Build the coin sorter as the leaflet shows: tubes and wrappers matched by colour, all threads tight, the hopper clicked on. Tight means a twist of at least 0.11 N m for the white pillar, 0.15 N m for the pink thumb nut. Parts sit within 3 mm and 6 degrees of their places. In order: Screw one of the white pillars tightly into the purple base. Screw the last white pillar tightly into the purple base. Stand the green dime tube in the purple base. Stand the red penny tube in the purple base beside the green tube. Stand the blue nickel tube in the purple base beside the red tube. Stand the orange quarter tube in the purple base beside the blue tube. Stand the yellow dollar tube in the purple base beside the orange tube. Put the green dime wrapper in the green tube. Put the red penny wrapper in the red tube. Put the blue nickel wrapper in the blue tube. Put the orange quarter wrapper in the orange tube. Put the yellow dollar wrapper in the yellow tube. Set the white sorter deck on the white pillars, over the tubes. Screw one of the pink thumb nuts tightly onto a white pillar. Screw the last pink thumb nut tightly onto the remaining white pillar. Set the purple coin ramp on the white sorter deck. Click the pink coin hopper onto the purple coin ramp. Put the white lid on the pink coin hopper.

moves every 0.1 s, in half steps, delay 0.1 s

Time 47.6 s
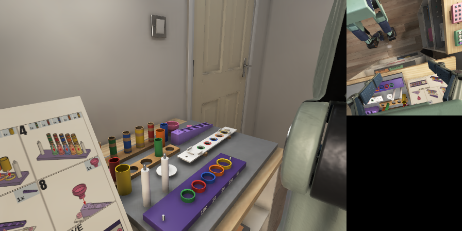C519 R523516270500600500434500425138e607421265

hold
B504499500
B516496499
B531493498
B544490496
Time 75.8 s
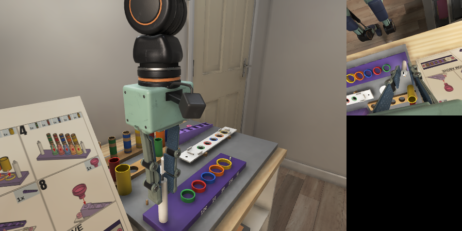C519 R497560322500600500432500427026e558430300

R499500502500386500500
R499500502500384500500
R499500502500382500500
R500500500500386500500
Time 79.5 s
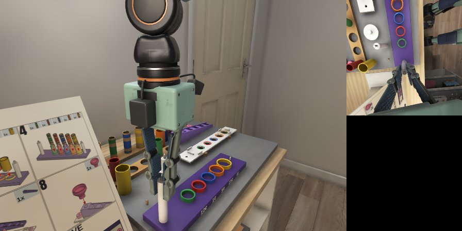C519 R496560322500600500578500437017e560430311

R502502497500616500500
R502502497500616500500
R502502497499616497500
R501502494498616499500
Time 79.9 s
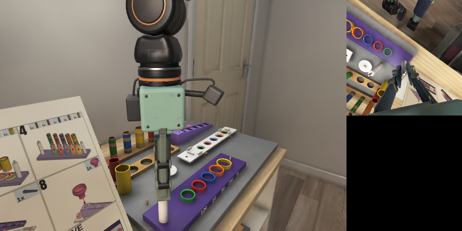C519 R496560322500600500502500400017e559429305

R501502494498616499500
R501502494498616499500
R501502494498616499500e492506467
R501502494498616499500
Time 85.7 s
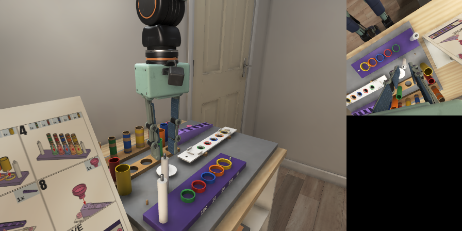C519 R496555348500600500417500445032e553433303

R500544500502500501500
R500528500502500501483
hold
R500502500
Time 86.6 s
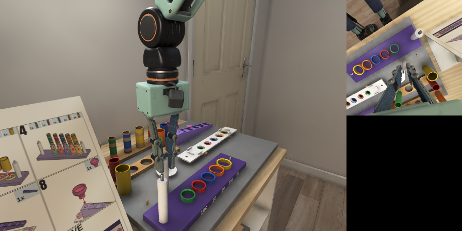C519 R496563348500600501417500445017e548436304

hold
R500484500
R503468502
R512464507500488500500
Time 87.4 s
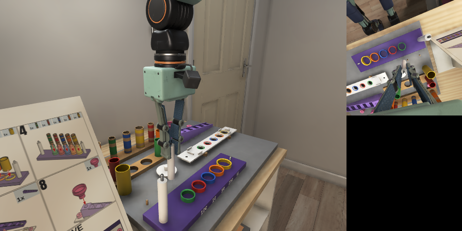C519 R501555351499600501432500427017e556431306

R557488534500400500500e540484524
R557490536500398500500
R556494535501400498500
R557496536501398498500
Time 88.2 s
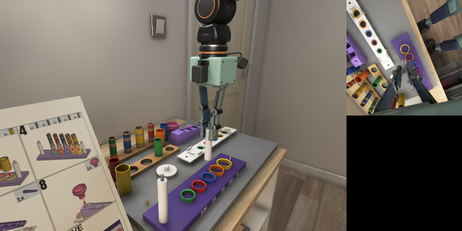C519 R526552365501600500567500425017e573425317

R554500534501400498500
R552504531501400498500
R548506529501402498500
R538508522501416498500
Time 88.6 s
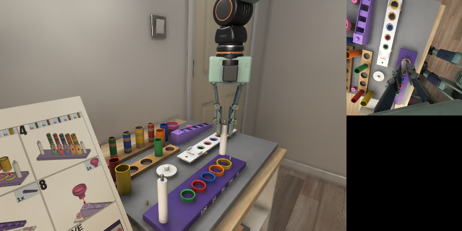C519 R538552373501600500600499491017e578424320

R528508516501434498500
R515512509500462500500
R505514503500488500500
R502510501
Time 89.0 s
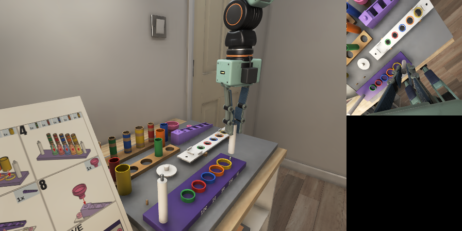C519 R544554376502600501593498537017e581424323

R500504500
hold
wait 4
R498502499
R497506498
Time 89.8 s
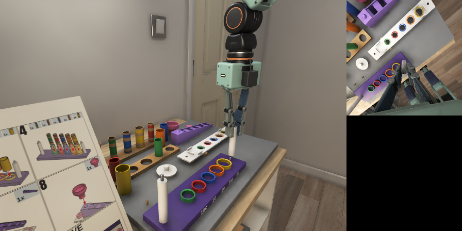C519 R544555376502600501592498539017e580425323

R498512496
R499514497
R498514499
R499512502
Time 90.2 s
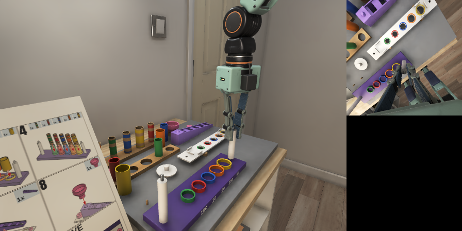C519 R544558376502600501592498539017e579425324

R498508499
hold
hold
R498508499500528500500e488504497
R498508499500560500500e482504494
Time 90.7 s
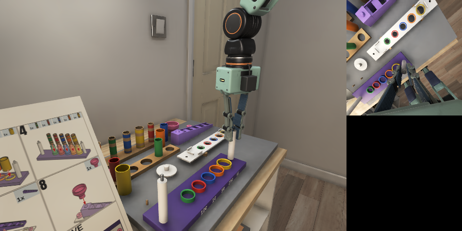C519 R544558376502600501592498539017e579426325

R498508499498586499500e481504496
R498506499498604499500e481506496
R498506499500614500500
R498506499500616500500
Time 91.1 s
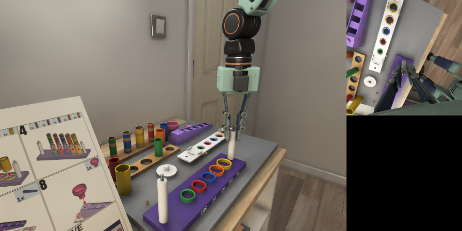C519 R544558376502600500598498481017e576426323

R498506499498618499500
R498504499498616499500
R499504497498616499500e476504490
R499504497498616499500
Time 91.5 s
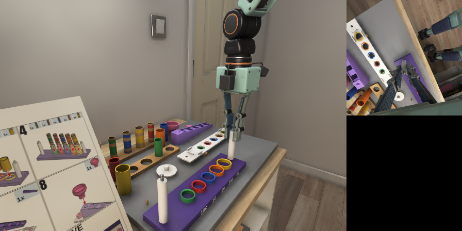C519 R544558376501600499550498413017e573427322

R498504496498616499500
R498504496498614499500
R498504496497616498500
R498504496496616500500e473508486
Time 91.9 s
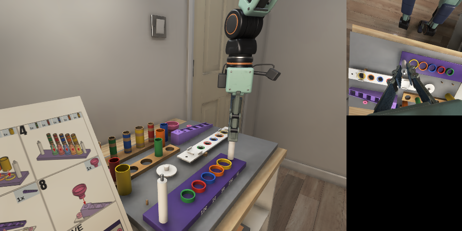C519 R544558376500600499467499406017e569427319

R498504496497616501500
R498504496498616499500
R497504498497616501500
R496504495497618501500e468512479
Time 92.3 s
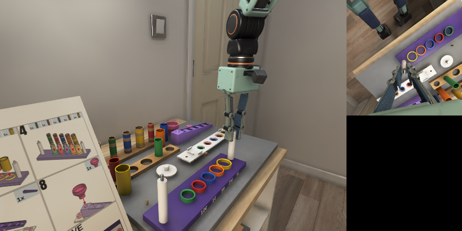C519 R544558376499600499407499463017e564428315

R496504495498616499500
R495504497498614499500
R495506497498614499500
R496506495498616499500e455524473
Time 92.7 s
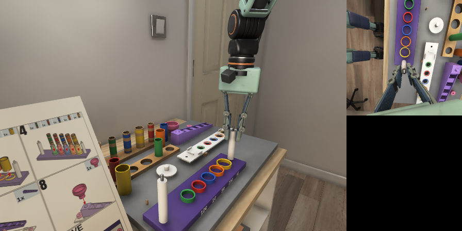C519 R544558376499600500407499537017e557431311

R496506495498616499500
R496506495500616500500
R496506495498616499500e444538469
R495506497498616499500
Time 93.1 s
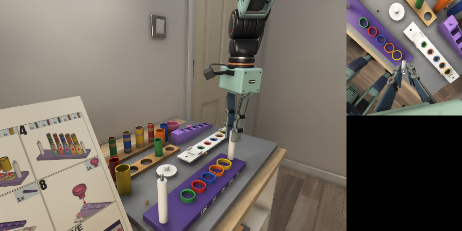C519 R544558376499600502477498597017e549436305

R496506495499616497500
R496508495498616499500
R498508496498616499500
R498508496498612499500e450556482
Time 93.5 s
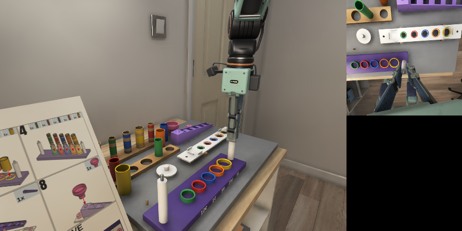C519 R544558377500600502559498581017e538445299

R498508496497594498500
R498508496498570496510
R498508496498540499509
hold
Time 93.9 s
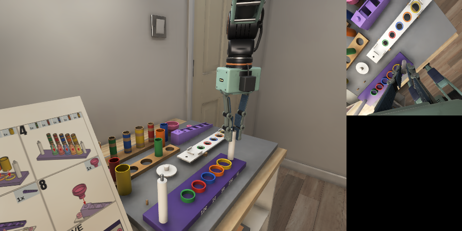C519 R544558376502600501597498525019e529454296

hold
R500498500500496500500
R498498499500472500500
R498500499500442500500
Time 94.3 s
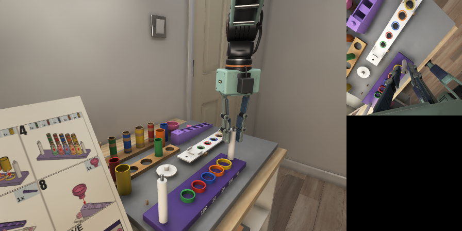C519 R544559376501600500598499519026e529455296

R502500501499416502500
R500500500501396503500
R500498500501390503500e541456517
R500498500499388502500
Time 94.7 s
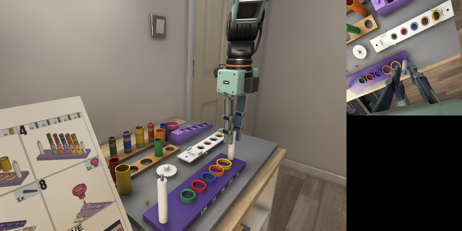C519 R544559376501600501571499571026e536447299

R499500502499386502500
R500498500501386503500
R500498500501388503500
R500498500500388500500
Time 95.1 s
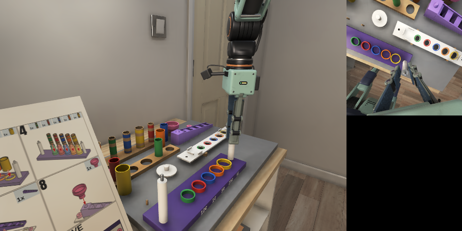C519 R544559376500600500494500600026e545438304

R502500501500386500500e538478522
R500500500500388500500
R500500500502386501500
R499498502501388503500
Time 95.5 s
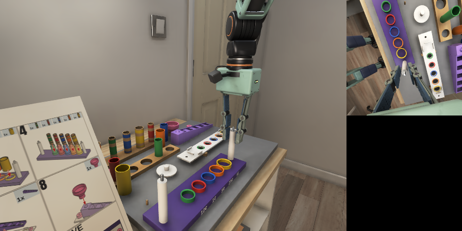C519 R544559376500600499421501561026e554433309

R502498501499388502500
R502500501500386500500
R499500502502388501500
R498500499502386501500e521492515
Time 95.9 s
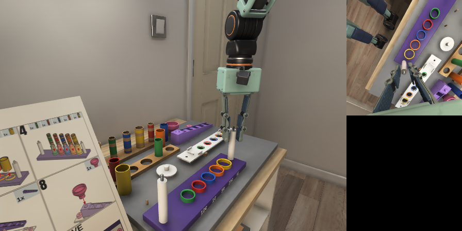C519 R544559376500600499402500481026e562429314

R500500500500384500500
R500500500500388500500
R500498500499388502500
R500498500499388502500
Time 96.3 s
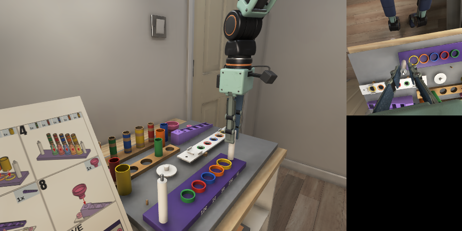C519 R543559376500600500450500413026e567427318

R500500500502386501500
R500500500502386501500
R500500500500386500500
R500500500500388500500e511500509
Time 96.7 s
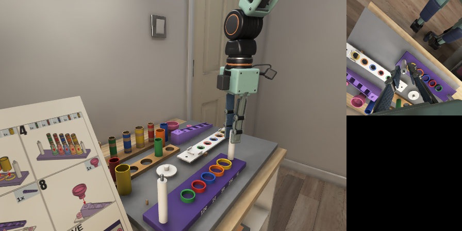C519 R543559376500600500532500405026e572426321

R500500500500386500500
R501500498499386502500
R502500501499388502500
R500500500502392501500
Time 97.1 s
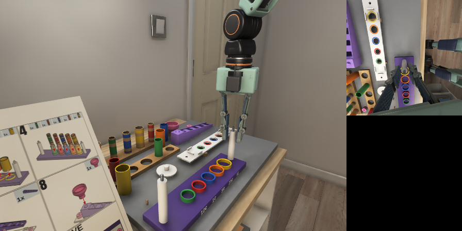C519 R543559376500600499592499461026e575426323

R500500500502408501500
R500500500500432500488
R500500500500462500500
hold
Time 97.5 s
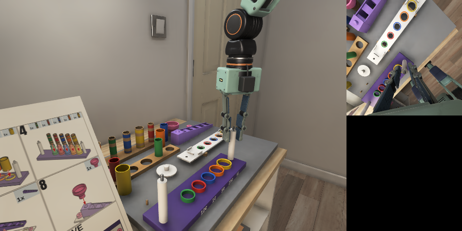C519 R543559376500600500596500528026e578426325

hold
hold
hold
R498500499499528502496
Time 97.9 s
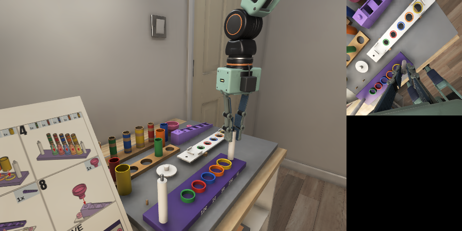C519 R544559376500600500594500533017e579426325

R498500499497560501500
R498500499498588499500
R498500499500608500500e480502486
R498500499500616500500
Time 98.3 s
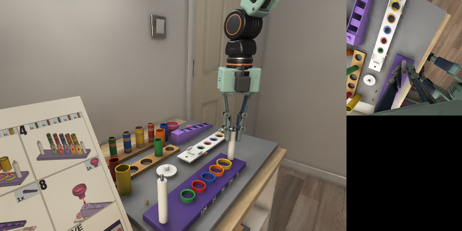C519 R544559376500600499599500485017e577426325

R498500499498616499500
R499500497498616499500
R499500497498618499500
R499502497498616499500
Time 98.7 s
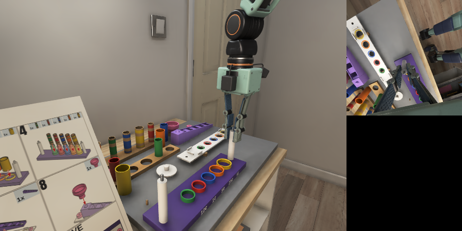C519 R544559376500600500553500415017e574426322

R499502497498616499500e476506486
R498502496498614499500
R498502496497616498500
R498502496497616498500
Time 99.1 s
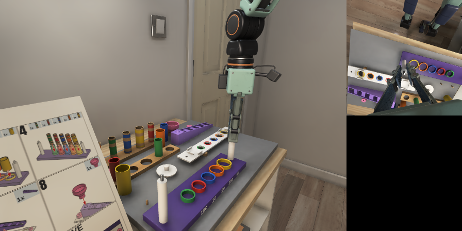C519 R544559376500600500470500405017e570427319

R498502496498614499500
R498502496498616499500e471508483
R498502496498614499500
R496502495498612499500
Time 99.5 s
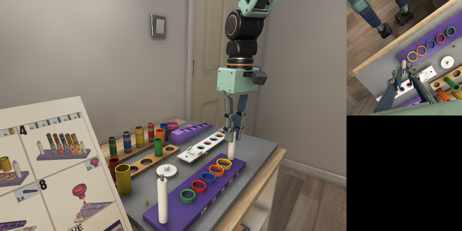C519 R544559376500600500408500460017e565428316

R496504495498614499500e464514479
R496504495498614499500
R496504495498614499500
R496504495498616499500e456522476
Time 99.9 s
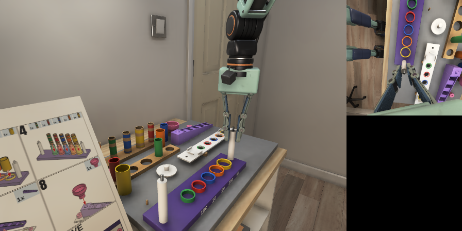C519 R544559376500600500405500533017e558431312

R496504495498616499500
R496504495498614499500
R496504495498616499500e448536474
R496504495498614499500
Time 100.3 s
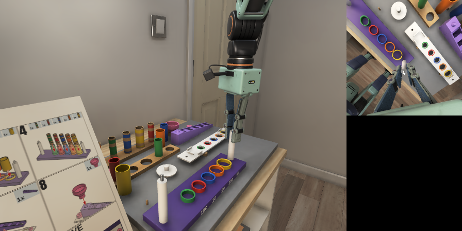C519 R544559376500600500473500596017e549435306

R496506495497616498500
R498506496498616499500
R498506496498616499500
R498506496498616499500e449552479
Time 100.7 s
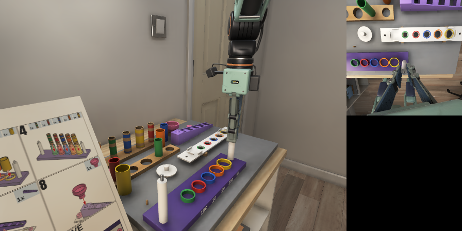C519 R544559377500600500555500583017e539443301

R498506496497612498500
R498506496497592498500
R498506496498572499510
R498506496498540499509
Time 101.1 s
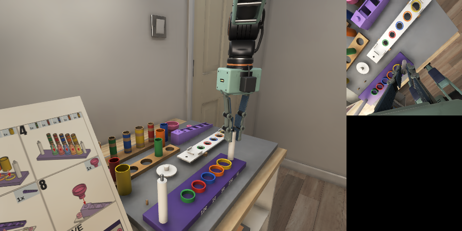C519 R544558377500600500597500523017e531452298

hold
hold
R502500501500494500500
R500500500500472500500
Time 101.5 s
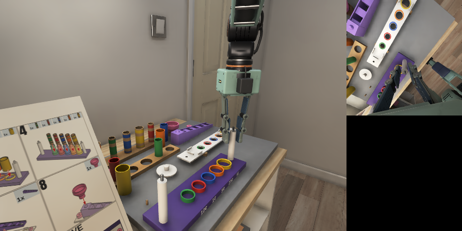C519 R544559376500600499599500512026e529455297

R500500500502444501500
R500500500501414503500e527468509
R501500498501394503500
R500498500502388501500
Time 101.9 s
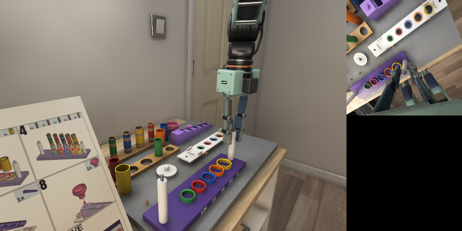C519 R544559376500600499582501558026e532450298

R500498500502386501500
R500500500502386501500
R500500500501386503500
R501498498499388502500e541468525
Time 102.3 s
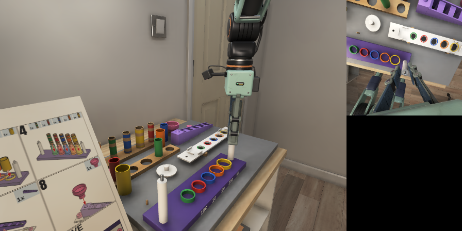C519 R544559376500600500510500599026e542441303

R500498500502388501500
R499500502502386501500
R502500501502384501500
R502500501502386501500
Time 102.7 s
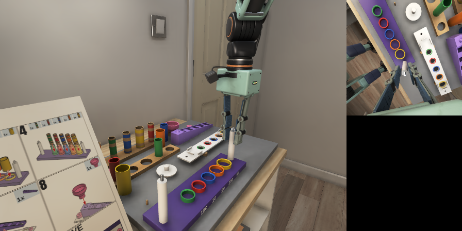C519 R544559376500600500432500573026e552434308

R500500500499388502500
R500498500499386502500e530488520
R501498503502388501500
R500500500502386501500
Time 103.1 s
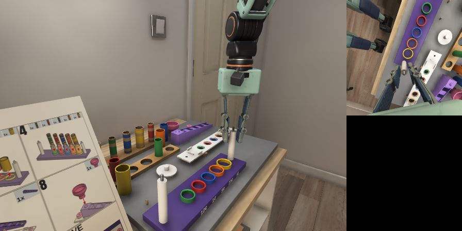C519 R544559376500600499400500498026e560430313

R500500500500384500500
R499500502500384500500
R500500500501388503500
R500500500501388503500
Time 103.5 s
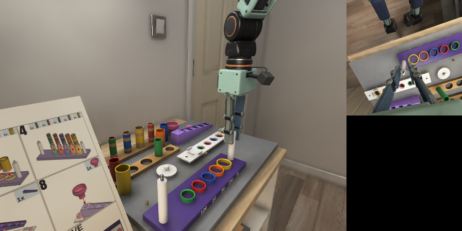C519 R544559376500600499437500422026e566428317

R500498500502386501500
R499498502502386501500
R500500500500386500500
R500500500500388500500e510498511
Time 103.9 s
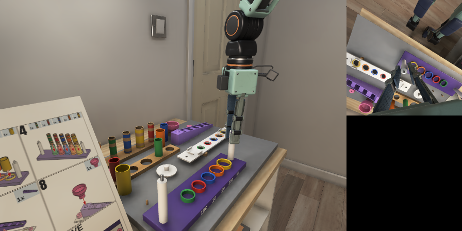C519 R544559376500600500516500401026e571427320

R500500500500386500500
R500500500502386501500
R500500500502386501500
R501500498500386500500
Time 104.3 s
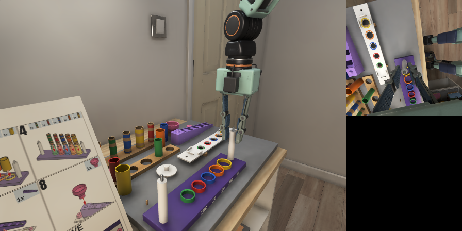C519 R543559376500600500585500447026e574426323

R500500500500390500500
R500500500499406502500
R500500500499432502488
R500500500500462500500
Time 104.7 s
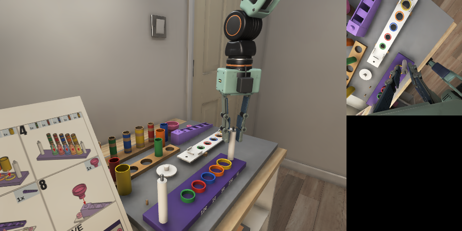C519 R543559376500600499598500519026e578426325

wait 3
R498500499500502500496
hold
hold
R498500499500530500500
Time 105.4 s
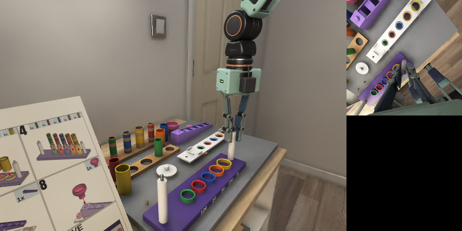C519 R544559376500600499596500529017e578426326

R498500499500560500500
R498500499500588500500e485500486
R498500499499606502500
R498500499500614500500
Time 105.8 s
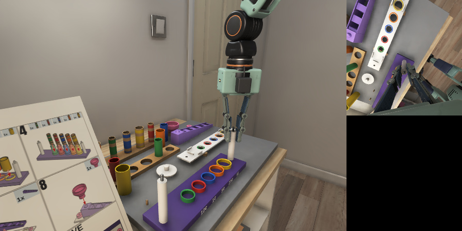C519 R544559376500600499600500490017e577426325

R498500499500616500500
R498500499500614500500
R498500499499616502500
R498502499497616501500e479504485
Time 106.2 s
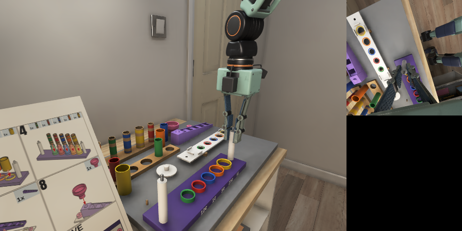C519 R544559376500600500559500419017e574426322

R498502499498616499500
R498502496498616499500
R498502496498616499500
R498502496497614501500
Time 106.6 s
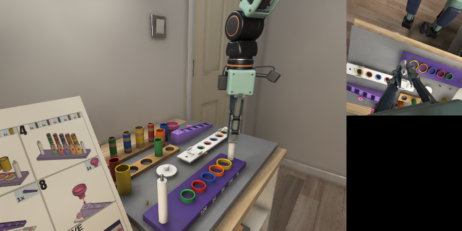C519 R544559376500600501476500403017e570427319

R498502496497614501500e471506483
R498502496497616501500
R498502496498616499500
R498504496498614499500
